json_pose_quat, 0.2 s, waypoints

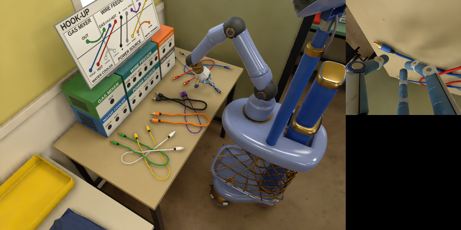R 410 -127 861, -25 -46 -85, 88 -47 -1, 28, tips 0 -43 146, 10 6 147, -10 6 146. Base. Camera -34 956 1911, 36 -53 -76, -85 -52 -4
{"arm": {"position": [0.410, -0.127, 0.861], "rotation": [0.136, 0.824, 0.498, -0.233], "gripper": 0.028, "thumb": [0.000, -0.043, 0.146], "index": [0.010, 0.006, 0.147], "middle": [-0.010, 0.006, 0.146]}, "base": [0.000, 0.000, 0.000]}

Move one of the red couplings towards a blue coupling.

{"arm": {"position": [0.421, -0.123, 0.861], "rotation": [0.173, 0.743, 0.613, -0.206]}}
